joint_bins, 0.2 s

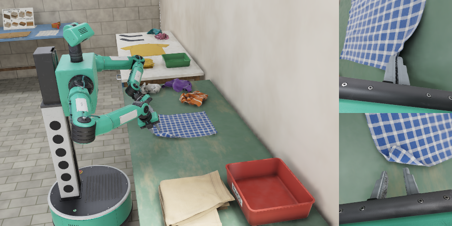R joints 68 87 -79 134 -103 52 -36, 457 -318 67, 39 35 -85, 92 -15 36, 31. L joints 79 28 -104 129 20 -63 17, 480 -45 33, 58 -51 -64, -74 1 -67, 2. Torso joints 546. Base. Camera 289 -1908 968, 14 88 -45, 98 -17 -3

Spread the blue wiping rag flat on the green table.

145 120 119 121 141 151 141 71 128 128 128 128 127 128 128 3 129 128 128 128
